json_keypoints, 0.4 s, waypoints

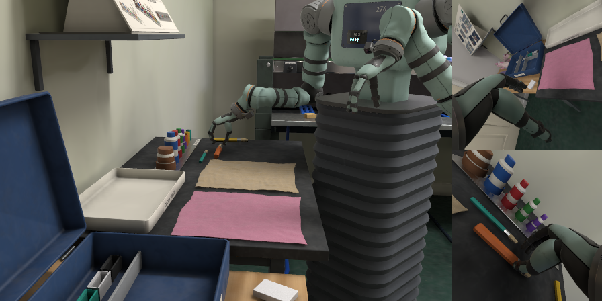R 297 -424 38, 9 -9 -99, 69 -71 12, 26, tips 13 20 105, 18 59 106, 3 58 106. L 382 203 258, 0 0 -100, -100 0 0, 81, tips 13 10 103, 18 -89 104, 3 -90 105. Base. Camera 1230 736 413, -62 -74 -26, -77 64 0
{"right": {"points": [286.6, -414.0, 157.3, 281.5, -408.1, 35.4, 313.0, -440.6, 41.1], "thumb": [13.0, 20.4, 104.8], "index": [17.7, 58.9, 105.6], "middle": [3.5, 58.4, 105.6]}, "left": {"points": [382.2, 203.3, 378.1, 331.7, 203.2, 258.2, 432.3, 203.2, 257.9], "thumb": [12.8, 10.3, 103.3], "index": [17.8, -89.0, 104.3], "middle": [3.4, -89.5, 105.3]}, "base": [0.0, 0.0, 0.000]}

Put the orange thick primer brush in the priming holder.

{"right": {"points": [286.4, -414.3, 134.0, 281.1, -408.4, 12.2, 312.6, -440.1, 17.6], "thumb": [12.6, 19.3, 105.0], "middle": [3.4, 58.3, 105.7]}, "left": {"points": [382.1, 202.4, 378.2, 331.6, 202.4, 258.3, 432.2, 202.3, 258.2]}, "base": [0.8, -0.2, 0.001]}
